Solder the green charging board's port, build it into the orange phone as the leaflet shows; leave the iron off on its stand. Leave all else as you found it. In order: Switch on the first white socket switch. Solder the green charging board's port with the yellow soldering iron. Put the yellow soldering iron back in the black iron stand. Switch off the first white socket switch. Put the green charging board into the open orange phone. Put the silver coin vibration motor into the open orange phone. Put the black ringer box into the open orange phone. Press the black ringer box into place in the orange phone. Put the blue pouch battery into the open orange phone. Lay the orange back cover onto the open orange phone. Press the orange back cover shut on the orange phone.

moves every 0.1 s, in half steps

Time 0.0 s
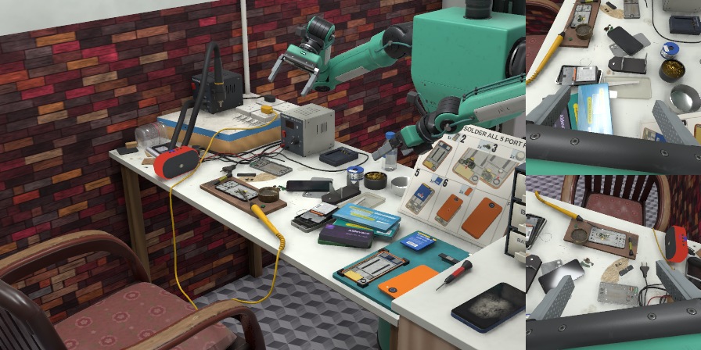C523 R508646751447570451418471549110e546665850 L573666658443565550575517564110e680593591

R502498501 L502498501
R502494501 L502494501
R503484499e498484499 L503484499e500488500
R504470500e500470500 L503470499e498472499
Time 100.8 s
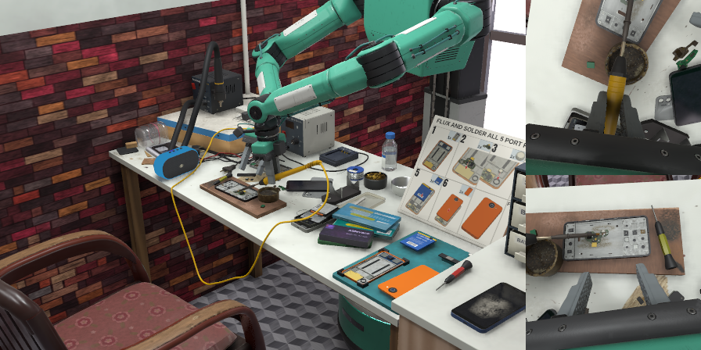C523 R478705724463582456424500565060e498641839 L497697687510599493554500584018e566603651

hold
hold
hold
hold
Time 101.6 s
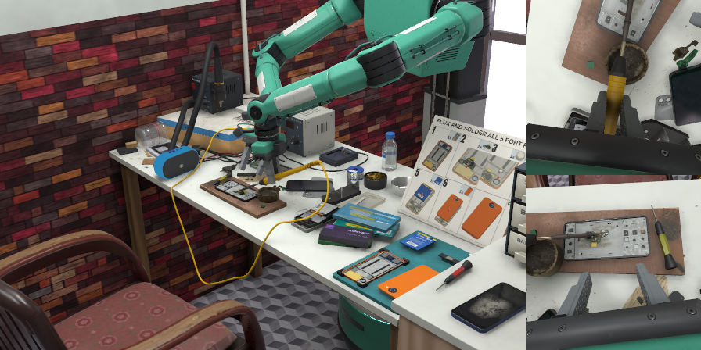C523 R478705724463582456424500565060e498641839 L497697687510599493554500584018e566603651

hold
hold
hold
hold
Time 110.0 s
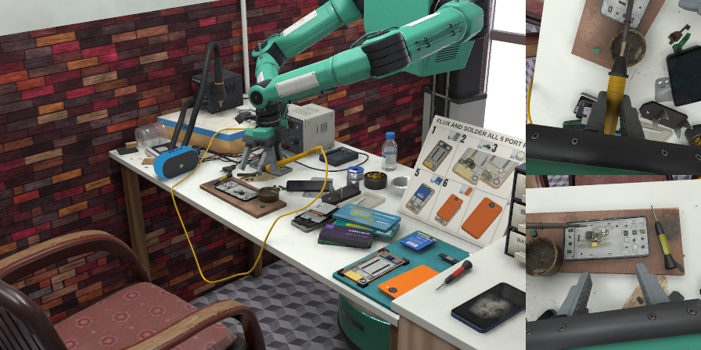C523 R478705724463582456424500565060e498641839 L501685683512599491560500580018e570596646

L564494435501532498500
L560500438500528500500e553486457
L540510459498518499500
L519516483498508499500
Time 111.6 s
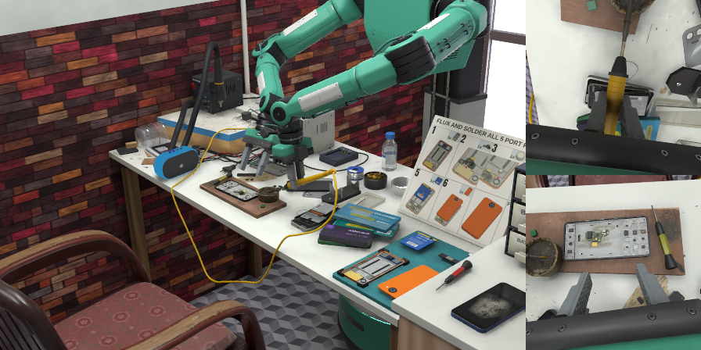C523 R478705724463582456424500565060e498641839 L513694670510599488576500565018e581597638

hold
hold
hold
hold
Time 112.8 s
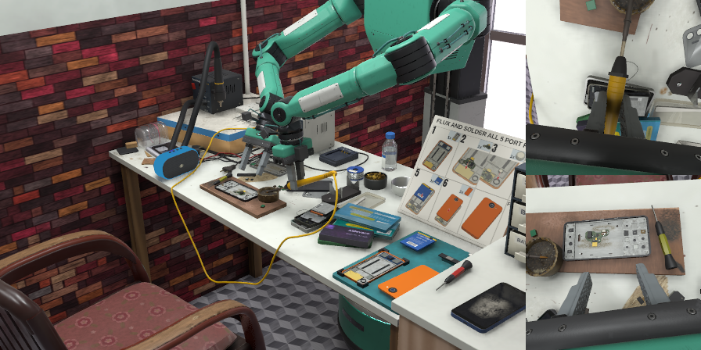C523 R478705724463582456424500565060e498641839 L513693670510599488576500565017e581597638

L490458513498496499500
L481454524497490498500
L463470543498480499500
L447490559498474499500
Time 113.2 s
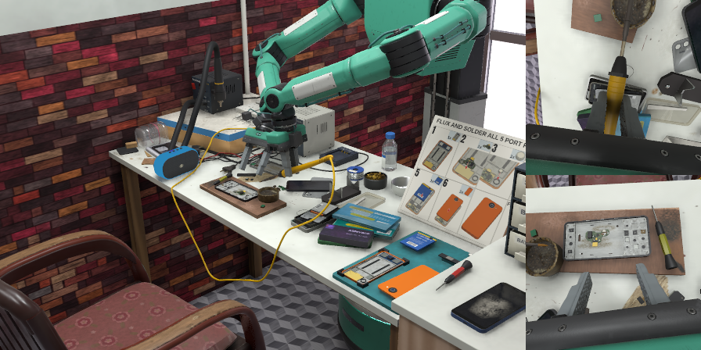C523 R478704724462582456424500565060e498641839 L508685676512599488570500571017e577594641

L443504562498470499500
L449512556500472500500
L468522539500482500500
L485530521
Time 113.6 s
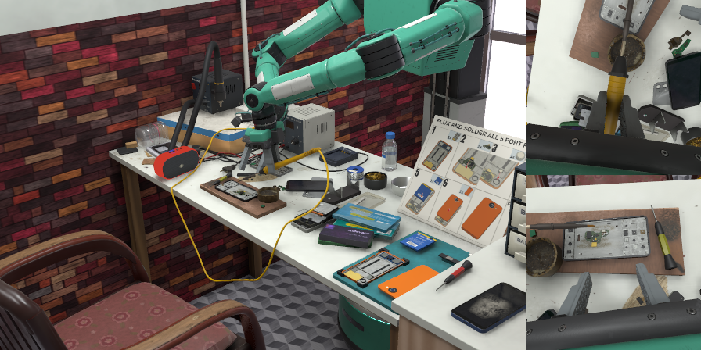C523 R478705724463582456424500565060e498641839 L497688687515598490555500583017e565599652

L496532507e487518518
L499526502501500503500e494514510
L502514501e497510505
hold
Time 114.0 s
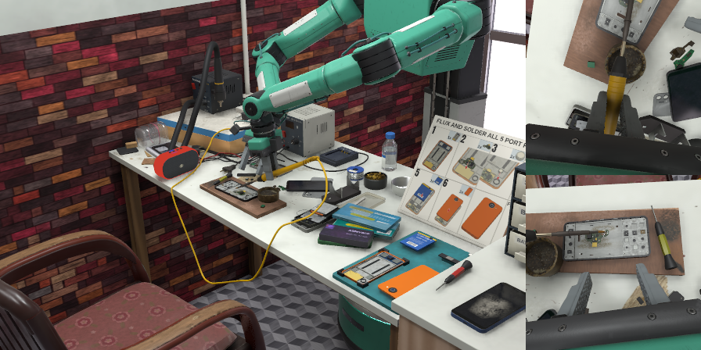C523 R478704724463582456424500565060e498641839 L496694688514599491555500584017e564602654

hold
hold
hold
hold
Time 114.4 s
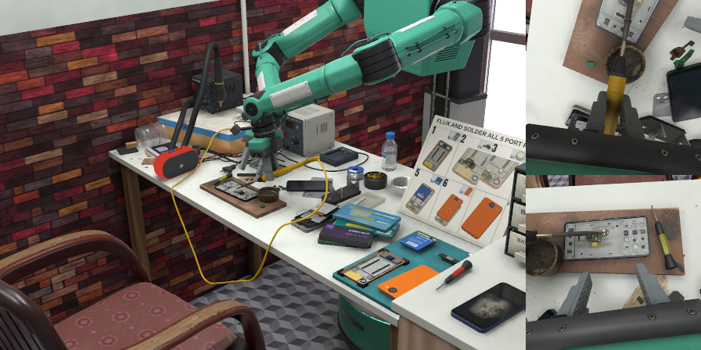C523 R478705724463582456424500565060e498641839 L496694688514599491555500584017e564602654

hold
L503498499
hold
hold
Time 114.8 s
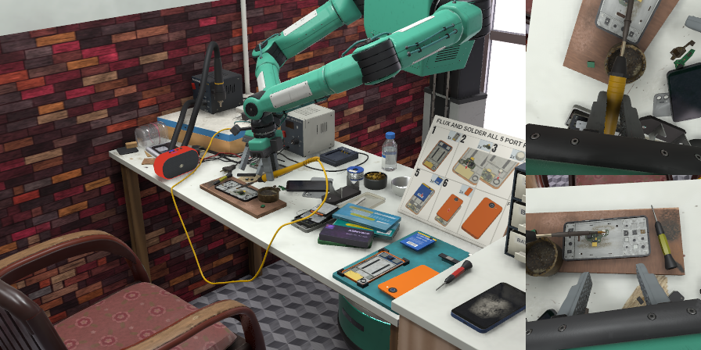C523 R478705724463582456424500565060e498641839 L496695688514599491555500584017e564602654

hold
L504500498
L504504498
hold
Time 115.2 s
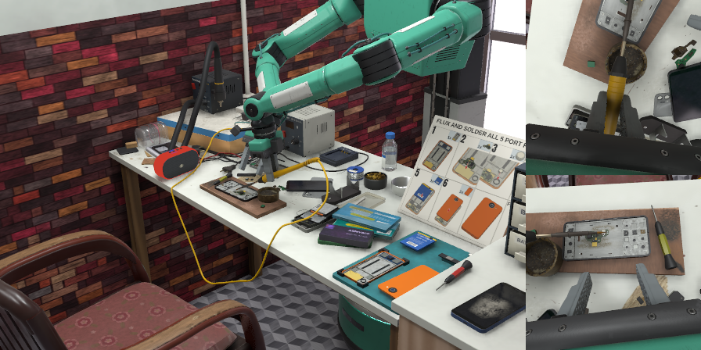C523 R478705724463582456424500565060e498641839 L497695688514599491555500584017e564602654

hold
hold
hold
hold
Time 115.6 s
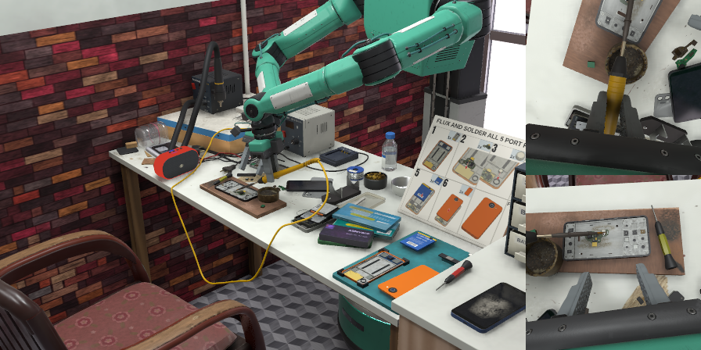C523 R478705724463582456424500565060e498641839 L497695688514599491555500584017e564602654

L503502499
L503504499
L502502501
hold
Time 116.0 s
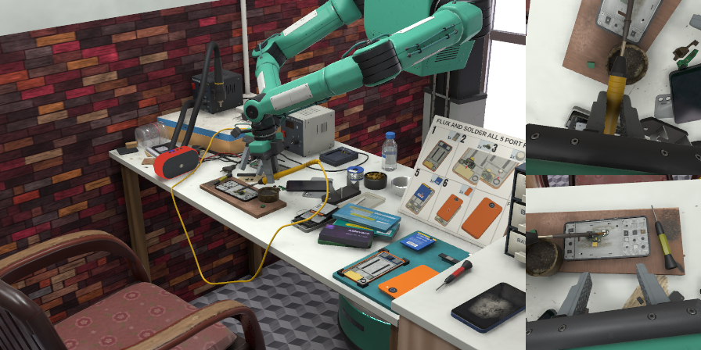C523 R478705724463582456424500565060e498641839 L497696688514599491555500584017e564603654

hold
hold
hold
L503496499
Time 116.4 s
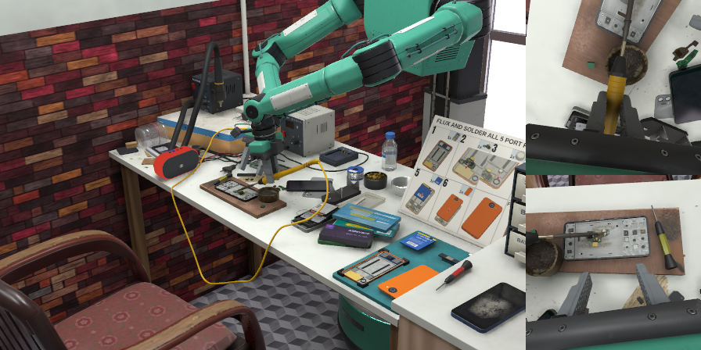C523 R478705724463582456424500565060e498641839 L497696688514599491555500584017e564603654

L502494501
hold
L501496503
hold
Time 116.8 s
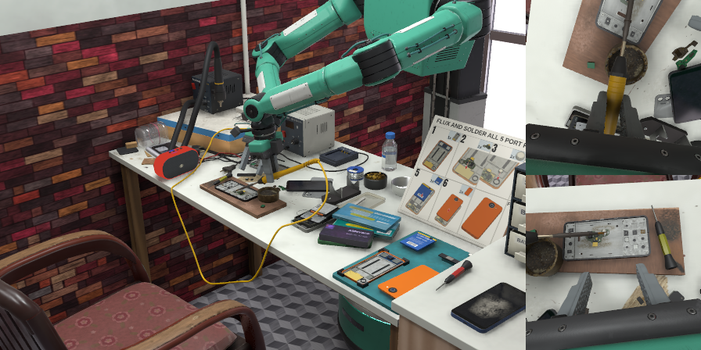C523 R478705724463582456424500565060e498641839 L496696688514599491555500584017e564603654

hold
hold
L503500499
L503502499
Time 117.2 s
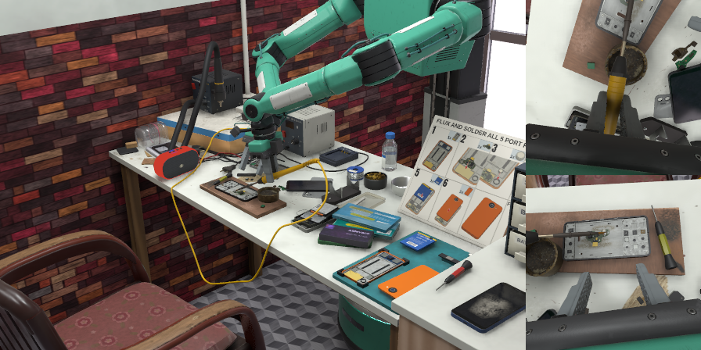C523 R478705724463582456424500565060e498641839 L496696688514599491555500584017e564603654

hold
hold
hold
hold
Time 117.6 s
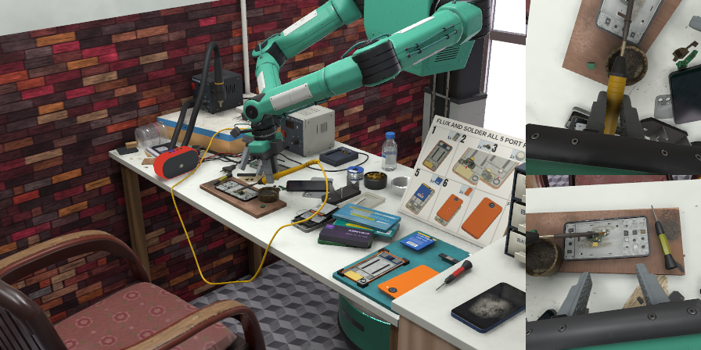C523 R478705724463582456424500565060e498641839 L496696688514599491555500584017e564603654

hold
hold
hold
hold
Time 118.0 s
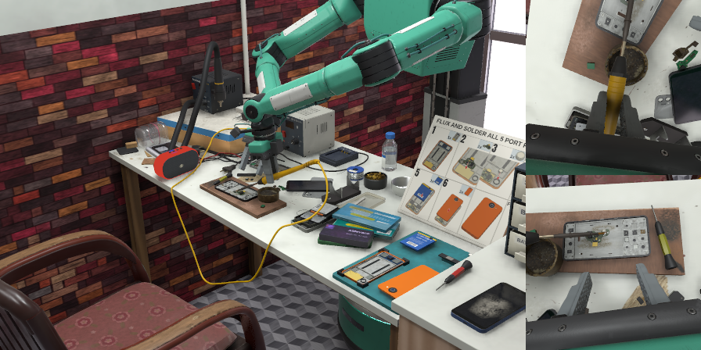C523 R478705724463582456424500565060e498641839 L496696688514599491555500584017e564603654

hold
hold
hold
hold
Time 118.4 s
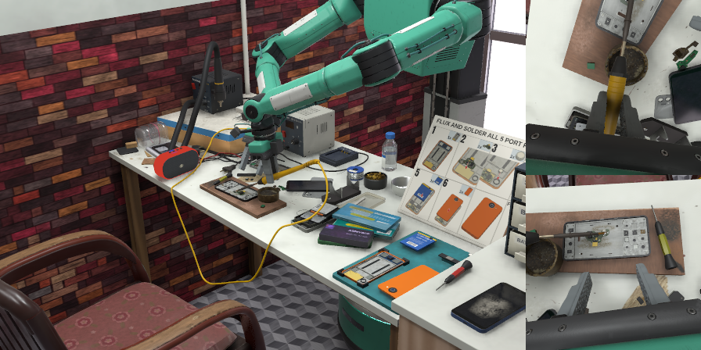C523 R478705724463582456424500565060e498641839 L496696688514599491555500584017e564603654

hold
hold
hold
hold
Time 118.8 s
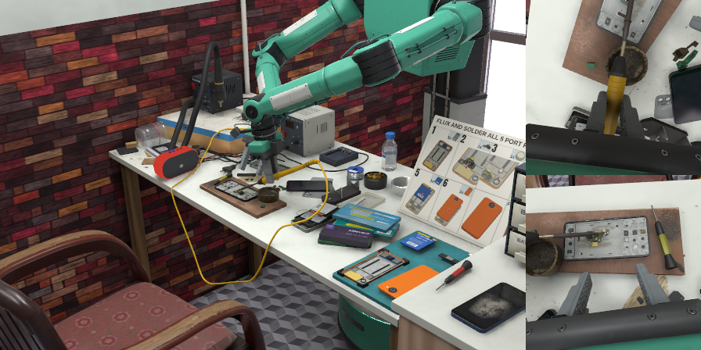C523 R478705724463582456424500565060e498641839 L496696688514599491555500584017e564603654

hold
hold
hold
hold
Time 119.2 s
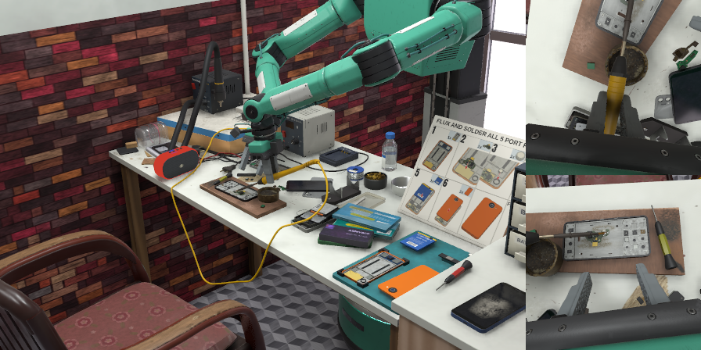C523 R478705724463582456424500565060e498641839 L496696688514599491555500584017e564603654

hold
hold
hold
hold
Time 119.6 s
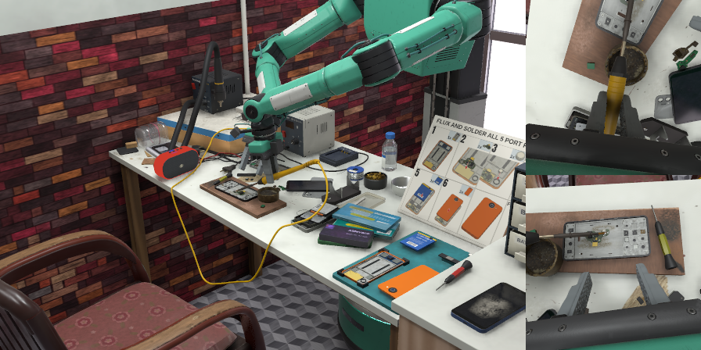C523 R478705724463582456424500565060e498641839 L496696688514599491555500584017e564603654

hold
hold
hold
hold
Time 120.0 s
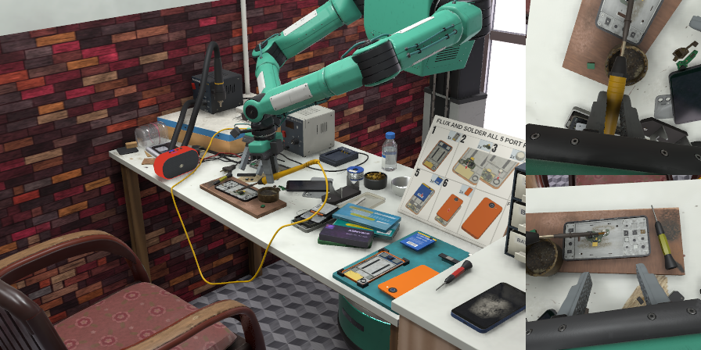C523 R478705724463582456424500565060e498641839 L496696688514599491555500584017e564603654

hold
hold
hold
hold
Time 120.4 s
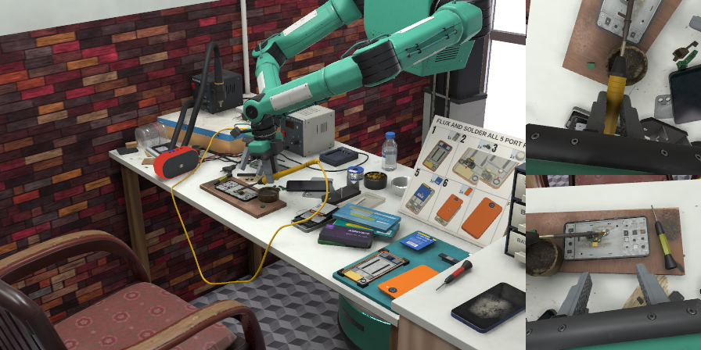C523 R478705724463582456424500565060e498641839 L496696688514599491555500584017e564603654

hold
hold
hold
hold
